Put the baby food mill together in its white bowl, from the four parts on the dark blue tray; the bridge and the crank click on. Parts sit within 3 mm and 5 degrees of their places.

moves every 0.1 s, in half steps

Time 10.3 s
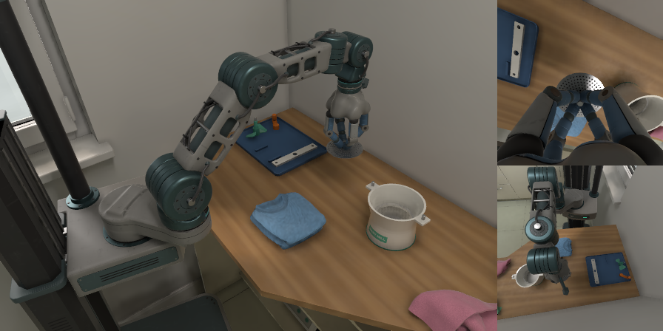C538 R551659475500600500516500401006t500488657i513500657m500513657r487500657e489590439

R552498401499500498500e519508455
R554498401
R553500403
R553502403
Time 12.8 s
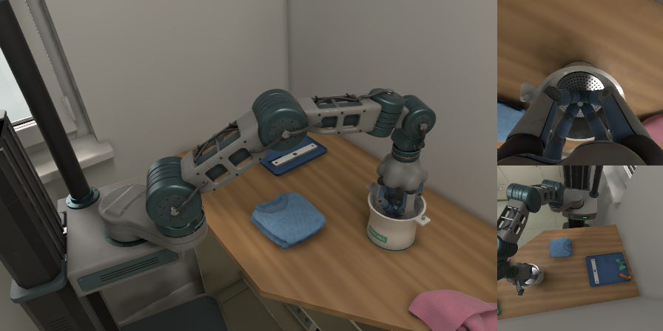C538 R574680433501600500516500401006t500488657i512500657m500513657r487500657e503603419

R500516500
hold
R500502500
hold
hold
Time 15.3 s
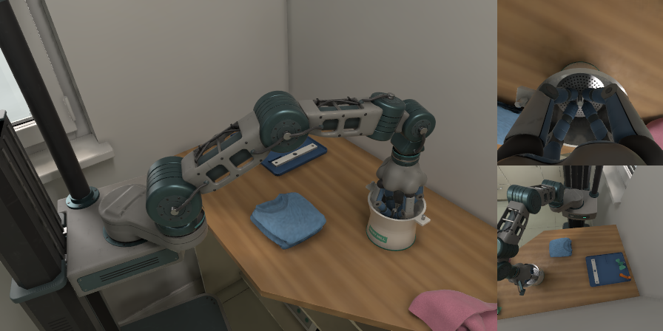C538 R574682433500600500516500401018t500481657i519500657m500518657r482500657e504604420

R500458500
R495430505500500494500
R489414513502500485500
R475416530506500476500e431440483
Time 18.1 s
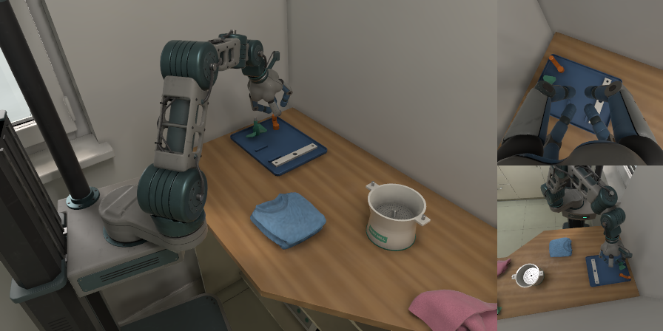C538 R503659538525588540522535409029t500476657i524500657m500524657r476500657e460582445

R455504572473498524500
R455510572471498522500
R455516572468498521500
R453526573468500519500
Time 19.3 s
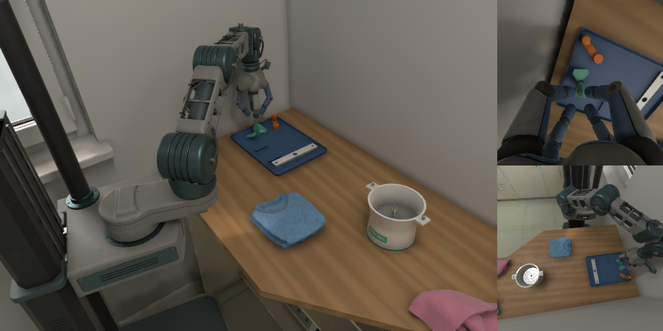C538 R486677562500600500518500402029t500476657i524500657m500524657r476500657e466603493

hold
R500500500
R499510498
R499526498
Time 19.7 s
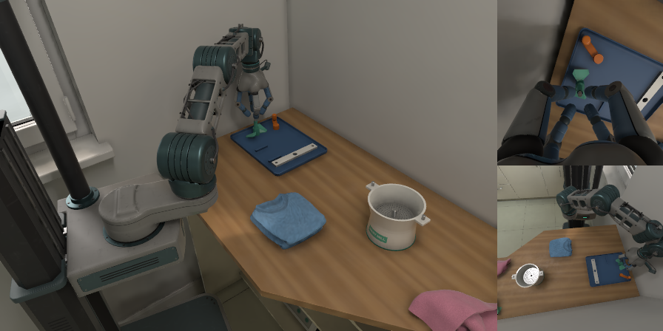C538 R486678562500600500518500402029t500476657i524500657m500524657r476500657e466603493

R500542500e502520501
R500548500e504528501
R500544500e503522505
R500534500
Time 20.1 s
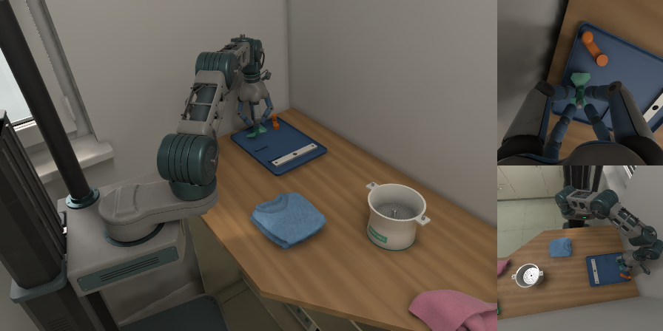C538 R486687562500600500518500402029t500476657i524500657m500524657r476500657e467608494

R500522500
hold
hold
R500500500
Rt500504500i495500500m500496500r504500500
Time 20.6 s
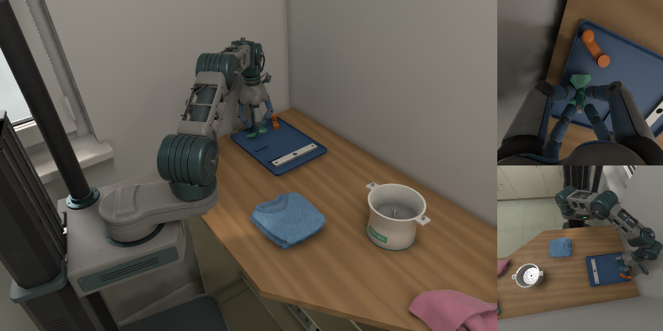C538 R486689562500600500518500402029t500476657i524500657m500524657r476500657e467609494

hold
Rt500504500i495500500m500496500r504500500
Rt500504500i495500500m500496500r504500500
Rt500504500i495500500m500496500r504500500
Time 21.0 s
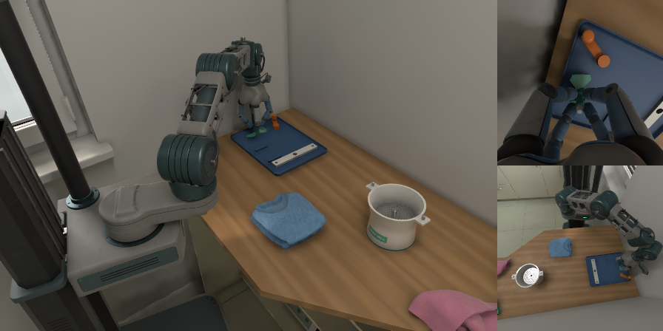C538 R486689562500600500518500402020t500481657i519500657m500519657r481500657e467609494

Rt500504500i495500500m500496500r504500500
Rt500504500i495500500m500495500r504500500
Rt500504500i495500500m500495500r504500500
Rt500499500i500500499m500495500r499500500
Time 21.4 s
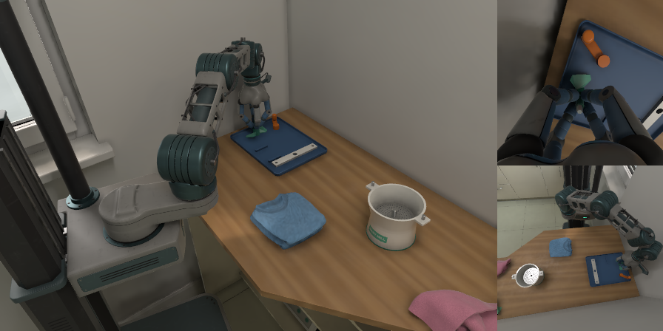C538 R486689562500600500518500402012t500484658i515500658m500515658r484500658e467609494

Rt500503498i494500496m500495497r505500497
Rt500509495i485500491m500487492r514500492
Rt500515492i478500487m500481487r522500487
Ri478500487m500480487
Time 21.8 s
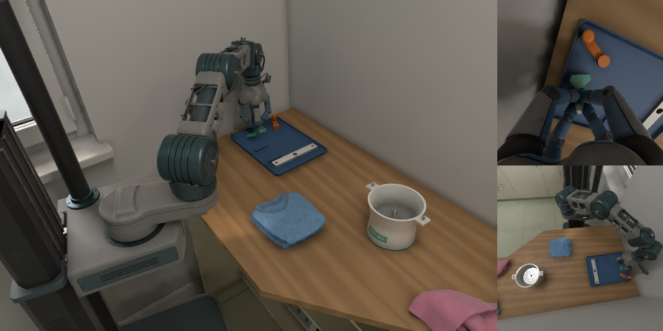C538 R486689562500600500518500402009t500485657i513500657m500513657r485500657e467609494

Rr521500488
hold
Rm500481489
hold
R500488500
R500470500
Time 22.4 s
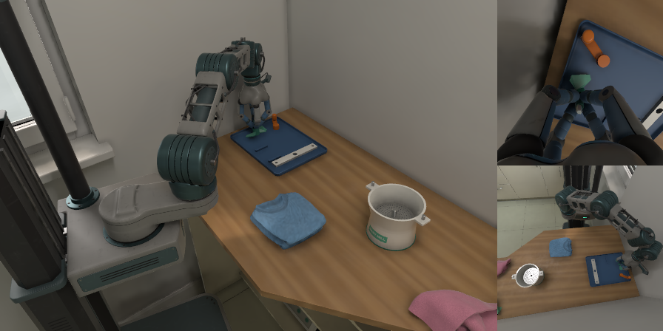C538 R486689562500600500518500402008t500486657i513500657m500513656r486500656e467608494

R501444498
R506420492
R514406482
R520400468
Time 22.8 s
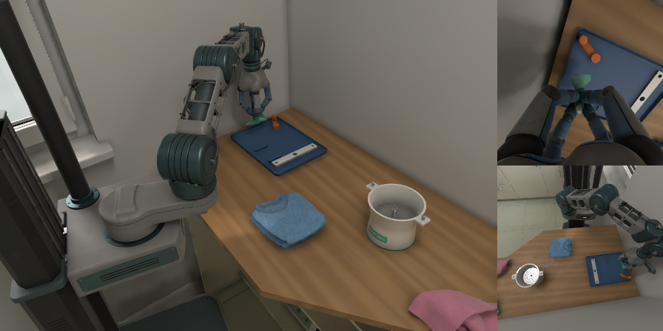C538 R487676561500600500518500402008t500486657i513500657m500513656r486500656e467602491

R531406452e509462458
R543420437e516470446
R554438423i479499488m500481488r521499488
R558454414
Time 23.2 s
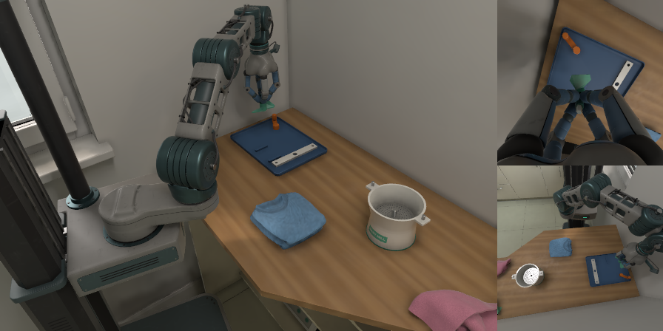C538 R496656548500600501518501402008t500486657i513500657m500513656r486500656e470594480

R560470409
R564484406
R564492406
R564498406500500500500t500514492i479499488r521499488
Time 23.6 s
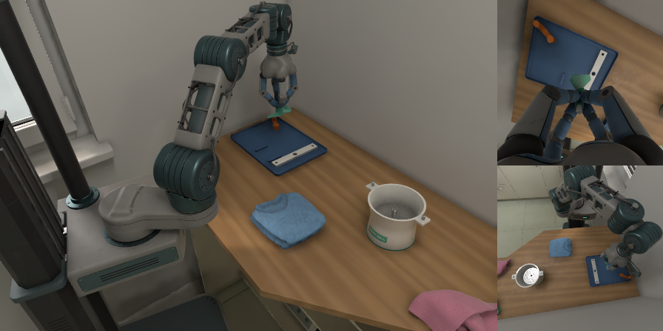C538 R509652528500600500518500402008t500486657i513500657m500513656r486500656e474588465

R564500406i479499488r521499488e520494435
R566500406i479499488r521499488
R564498406i479499488r521499488
R564498406i479498488r521498488
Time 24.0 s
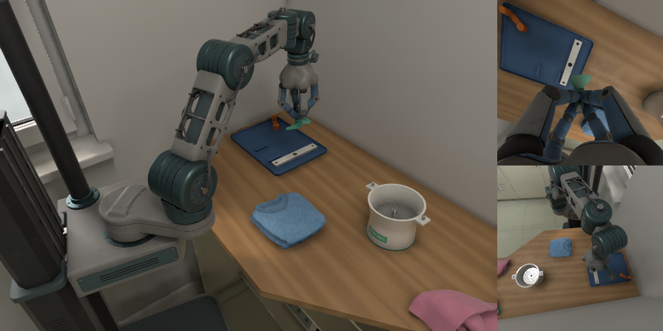C538 R521652511500600501518501402008t500486656i513500657m500513656r486500656e478586451

R564500406i479498488r521498488
R564500406i479498488r521498488
R564500406500500500500i479498488r521498488e519506449
R564500406i479498488r521498488e522510453
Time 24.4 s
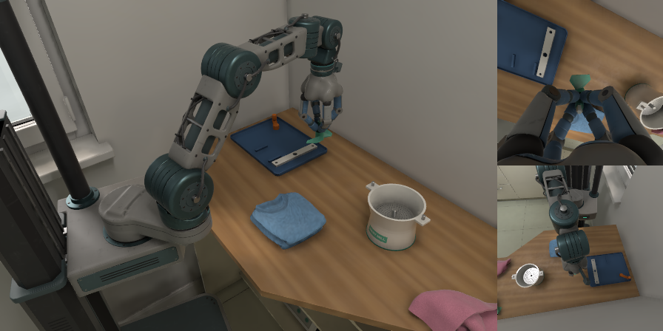C538 R535652491500600501518501402008t500486656i513500657m500513656r486500656e482586440

R565500404i479498488r521498488e525512456
R564500406i479498488r521498488
R564500406500500500500i479498488r521498488
R564500406i479498488r521498488
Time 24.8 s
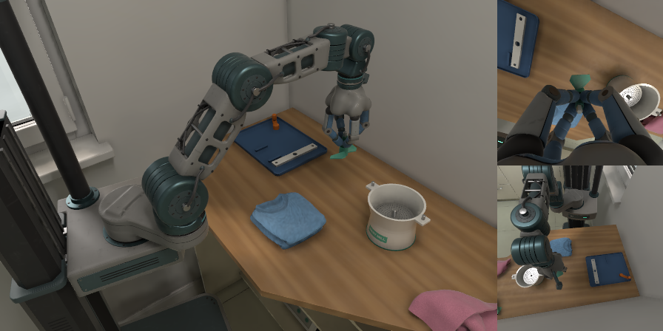C538 R548652471500600501518501402008t500486656i512500657m500513656r486500656e487588431

R564500406i479498488r521498488
R564500408i479498488r521498488
R564500408i479498488r521498488e543524468
R564504408i479498488r521498488e547522473
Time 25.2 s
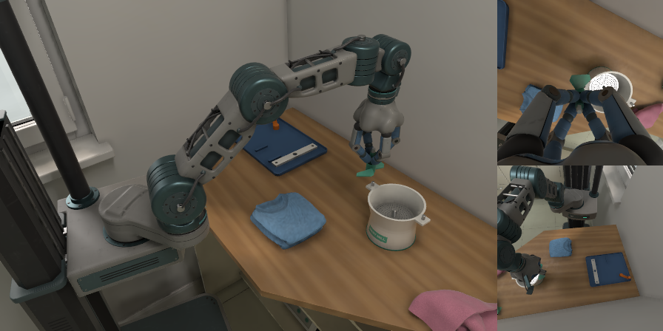C538 R563652449500600501518501402008t500486656i512500657m500513656r486500656e495592424

R558510416i479498488r521498488e543520482
R548518433i479498488r521498488e536524488
R534518456i479498488r521498488e528528488
R518518476i479498488r521498488e519528485
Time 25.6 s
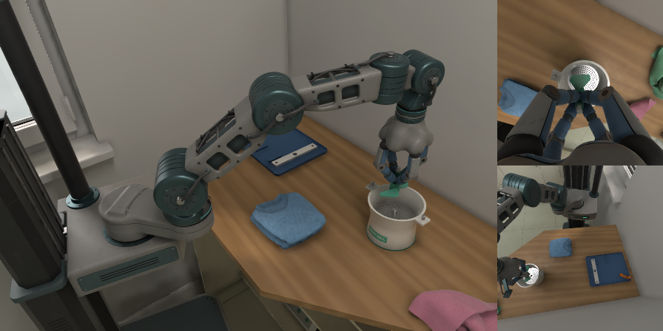C538 R573656434500600501518501402008t500486656i512500657m500513656r486500656e503596421

R509514494i479498488r521498488e509520487
Ri479498488r521498488e502510493
Ri479497488r521498488e501504498
Ri479497488r521497488
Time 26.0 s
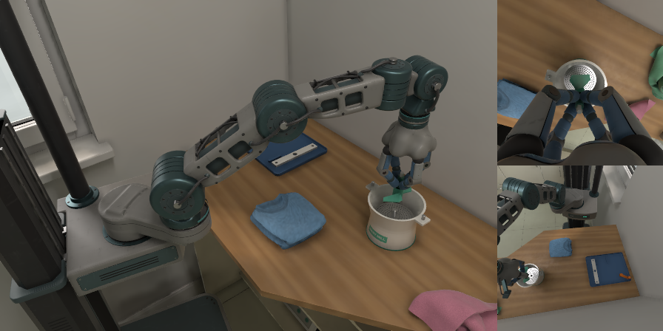C538 R574658433500600501518501402008t500486656i512500657m500513656r486500656e504598419

R500500500502500499500i479497488r521497488
Ri479497488m499481489r521497488
Ri479497488m499481489r521497488
Ri479497488m499481489r521497488
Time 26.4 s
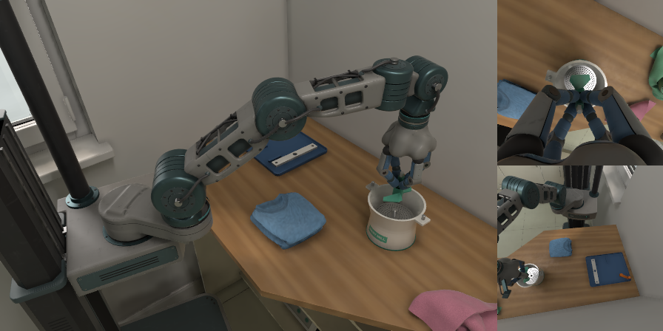C538 R574658433501600502518502402008t500486656i512500657m500513656r486500656e503597420

R499508498i479497487m499481488r521497488e503522487
R498524499498500499500i479497487m499481488r521497488e504546478
R498538499i479497487m499481488r521497488e500560477
R496544501499500498500i479497488m499481489r521497488e496552485
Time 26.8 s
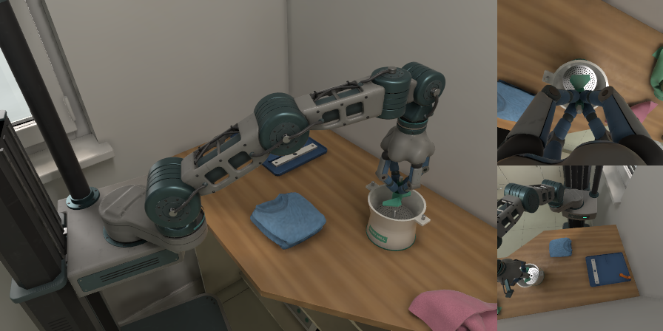C538 R574662433501600501518500402008t500486656i512500657m500513656r486500656e504605416

R499542502i479497488m499481489r521497488e495544491
R500532500i479497488m499481489r521497488e502530491
R500520500i479497487m499481488r521497488e499520496
R500514500i479497487m499481488r521497488e499510498
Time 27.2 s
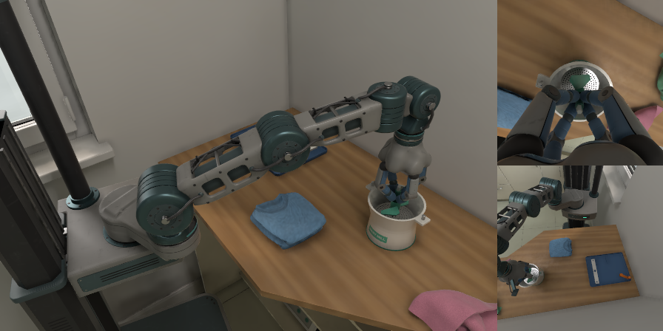C538 R574668433502600501518500402008t500486656i512500657m500513656r486500656e504613415

R498510501i479497487m499481488r521497488
R502510499i479497488m499481489r521497488
R500514500i479497488m499481489r521497488
R500522500i479497487m499481488r521497487
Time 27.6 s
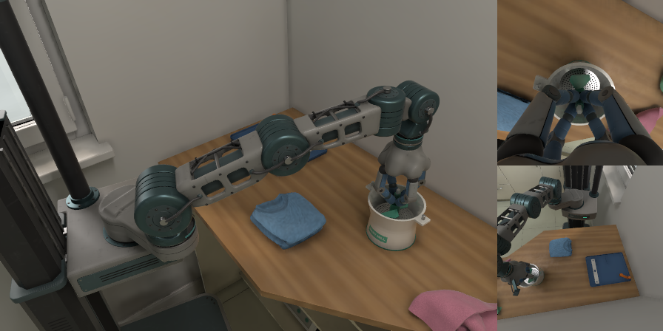C538 R574671433502600501518500402008t500486656i512500657m500513656r486500656e504615414

R499524498i479497487m499481488r521497487
R500518500i479497487m499481488r521497487
R500510500i479497488m499481489r521497488
Ri479497488m499481489r521497488
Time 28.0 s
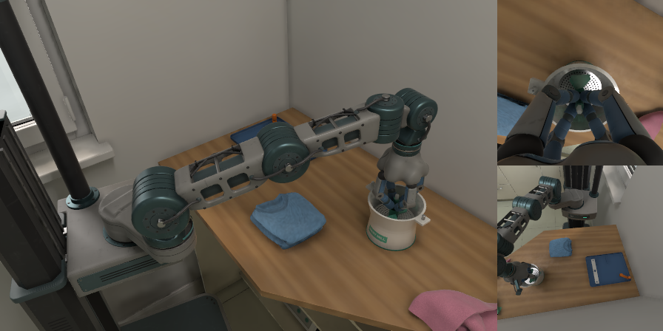C538 R574675433502600501518500402008t500486656i512500657m500513656r486500656e504619414

Ri479497488m499481489r521497488
Ri479497487m499481488r521497487
Ri479497487m499481488r521497487
Rt500507497i489498495m499490495r511498495
Rt500501500i500500501m500500501r500500501
R500500500t500498500i502500500m500502500r498500500
R500500500t500497499i503500499m500503499r497500499
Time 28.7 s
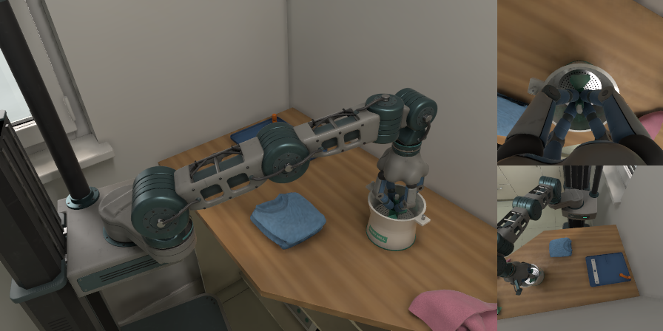C538 R574675433502600501518500402010t500485657i514500658m500514657r484500657e504619414

Rt500498499i502500499m500502499r498500499
hold
Ri503500500m500502500
Rt500499501i503500500m500502501r499500501
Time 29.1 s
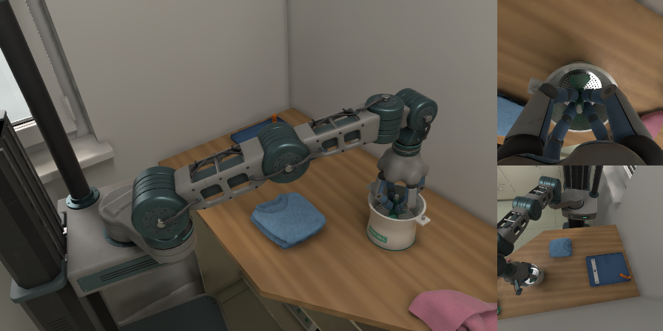C538 R574675433502600501518500402015t500482656i517500657m500517656r482500656e504619414

Rm500502501
Rt500499501m500502501r499500501
hold
Ri501500500
Re493492506
Re492476510
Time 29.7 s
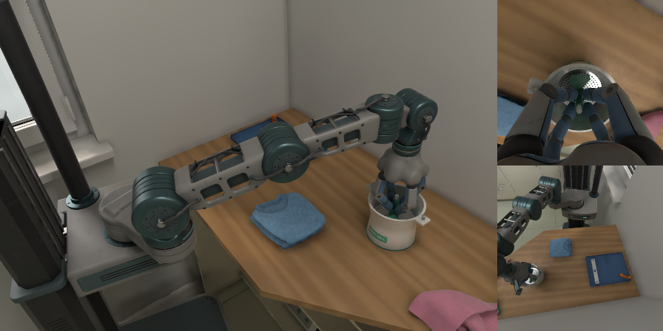C538 R574675433502600501518501402019t500481657i519500657m500519657r481500658e504618414

Re494460510
Re494456508
Re496456509
Re497454511
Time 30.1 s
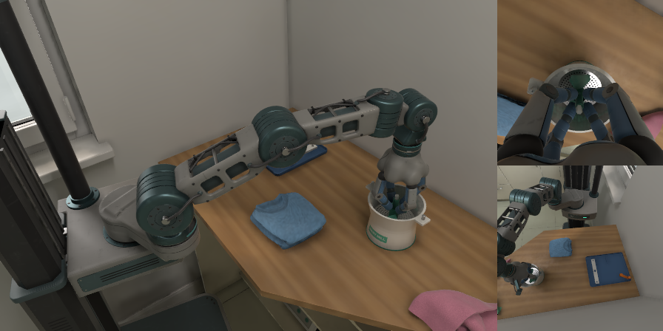C538 R574675433502600501518501402019t500481657i520500657m500519657r481500658e503609416

Re500454515
Re500458516
Re499462519
Re499466521
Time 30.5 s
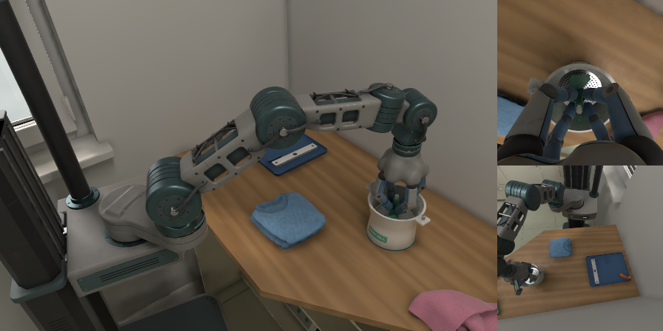C538 R574675433502600501518501402019t500481657i520500657m500519657r481500658e503600419

Re499472521
Re500476525
Re501478527
Re500482529
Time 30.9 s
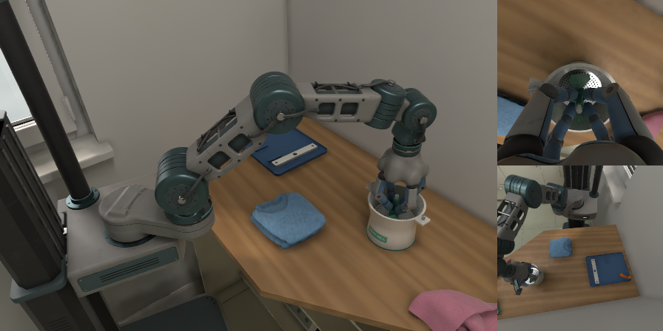C538 R574675433502600501518501402019t500481657i520500657m500519657r481500658e503595424

Re500488529
Re500492529
Re500496529
Re500500531
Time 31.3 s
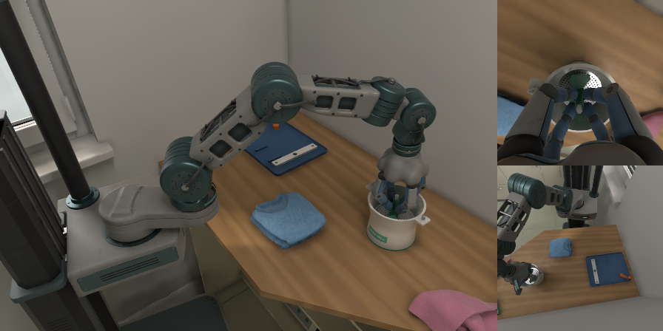C538 R574675433502600501518501402019t500481657i520500657m500519657r481500658e503593430

Re498504532
Re498508532
Re498512530
Re499516527
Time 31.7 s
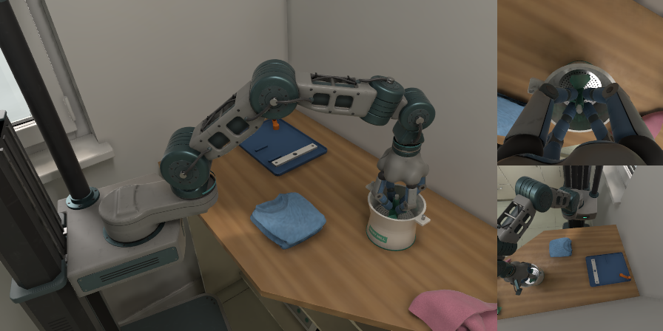C538 R574675433502600501518501402019t500481657i520500657m500519657r481500658e502595436

R500484500t500488500i512500500m500512500r488500500
R500456500t500485500i515500500m500516500r485500500
R494438508500502494500t500487500m500513500e474474511
R482436526503504481500e440446524
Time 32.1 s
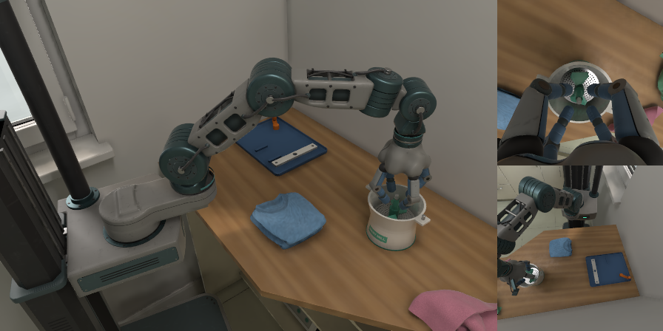C538 R574668433504600501518501402046t500467658i532500657m500532658r468500658e500593438

R471448545506506469500e412430534
R463466554509506464500e400432537
R461484554513506465500e400442535
R461492556515506465500
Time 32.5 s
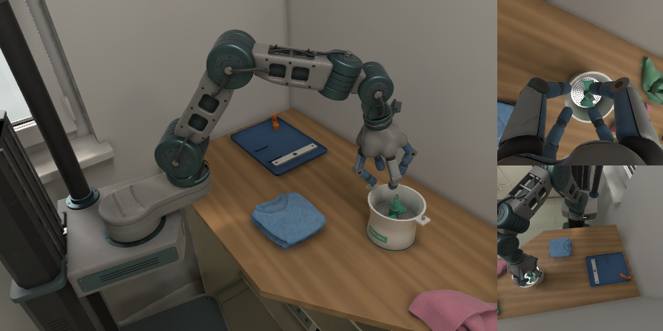C538 R568660442524597506514502401050t500465658i534500657m500534658r466500658e480580446

R463496554515504465500
R462500552518504466500
R463502554520504468500
R461502556521504470500
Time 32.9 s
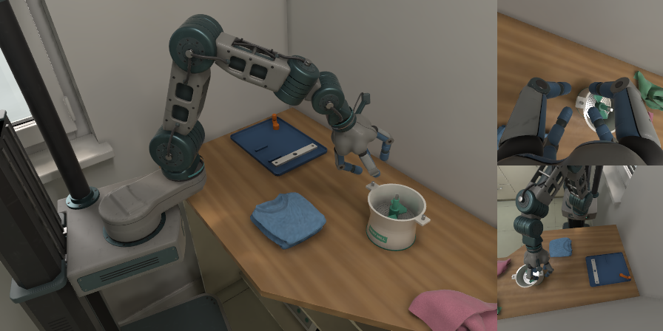C538 R560659456551584517512513402050t500465658i535500657m500534658r466500658e463573451

R458502561523502471500
R455502570528502472500
R451502578528500480500
R445500587527500493500
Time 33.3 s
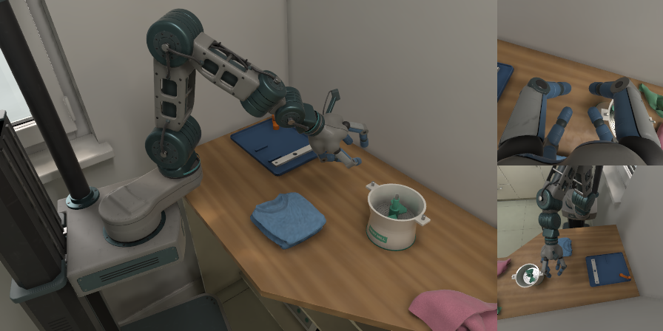C538 R551659471566569530514528405050t500465658i535500657m500534658r466500658e452571455

R445500594526500503500
R443502596523500510500
R443502594517498518500
R444500592509498527500
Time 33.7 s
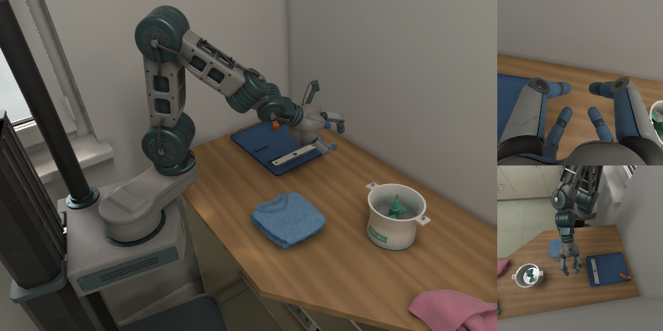C538 R539659491562567542512544411050t500465658i535500657m500534658r466500658e445570460

R451502586501500533500
R458506575493502535500
R464510566487502537500
R468514558485502535500
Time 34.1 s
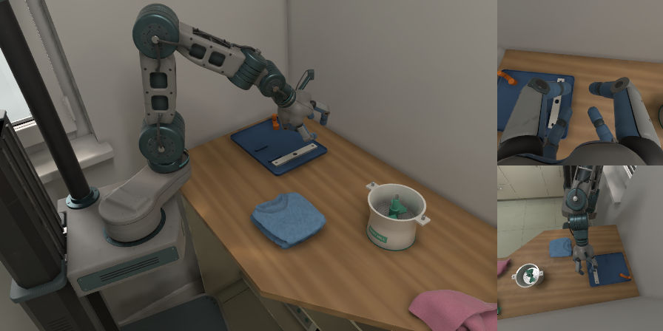C538 R529661507544581539500543410050t500465658i535500657m500534658r466500658e442570466

R471520553482504534500
R474524550480504532500
R478532547477504531500
R480540543475504530500
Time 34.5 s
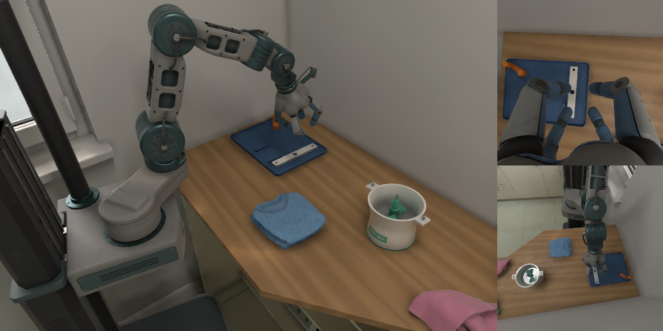C538 R523666517523594525489528405050t500465658i535500657m500534658r466500658e449573474

R483550536474504528500
R486560531474506526500
R489566522475506523500
R495564514480506518500
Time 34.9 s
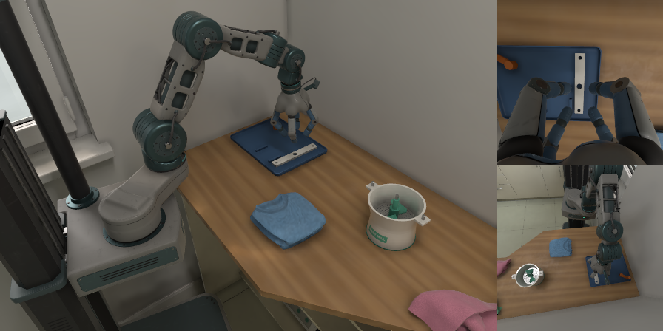C538 R519679524505600506481506402050t500465658i535500657m500534658r466500658e461582485

R499552504488504509500
R500536500
R500520500500500500500
hold
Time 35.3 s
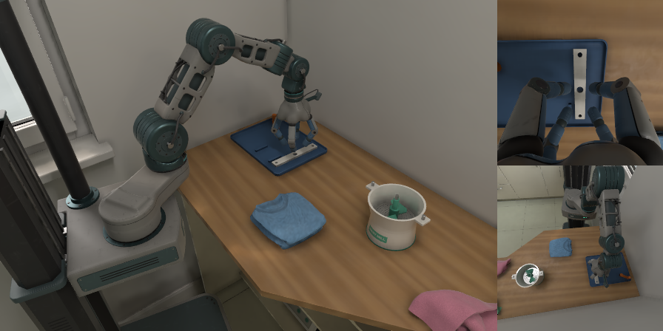C538 R519687524500600500479500402050t500465658i535500657m500534658r466500658e466587490

hold
hold
hold
hold
R500514500
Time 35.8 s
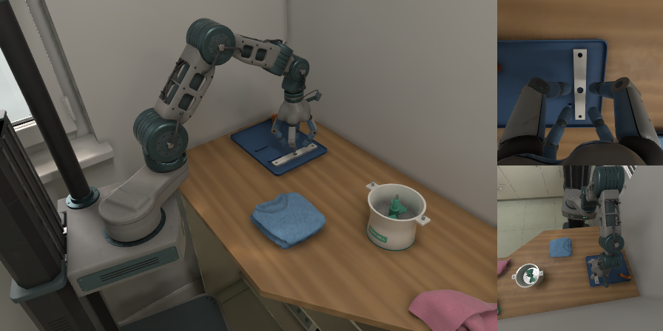C538 R519687524500600500479500402050t500465658i535500657m500534658r466500658e466587489

R499528498
R499536498
R500536500e507518511
R500530500
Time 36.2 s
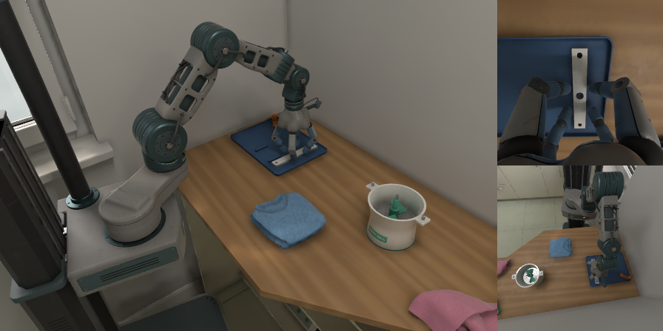C538 R519694524500600500479500402050t500465658i535500657m500534658r466500658e468589491

R500520500
hold
R500502500
hold
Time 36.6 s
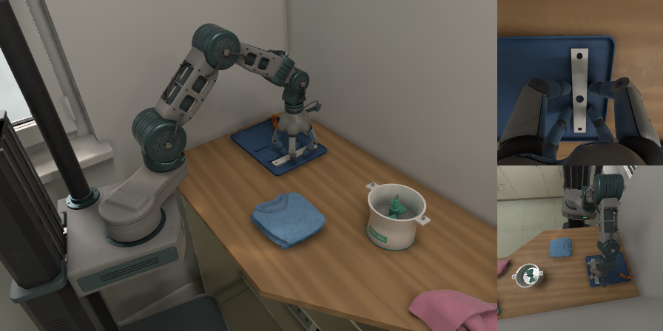C538 R519697524500600500479500402050t500465658i535500657m500534658r466500658e468591492

Rt500505500i496500500m500495500r505500500
hold
Rt500505500i496500500m500495500r505500500
Rt500505500i496500500m500494500r506500500
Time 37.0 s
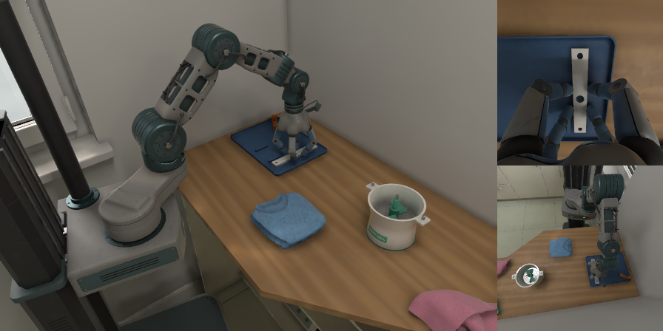C538 R519697524500600500479500402041t500470658i531500657m500530658r470500658e468591492

Rt500505500i496500500m500495500r505500500
Rt500505500i496500500m500494500r502500500
Rt500500499i496500500m500500499r500500499
Ri496500500
Ri495500500
Ri495500500
Rt500499501i494500500
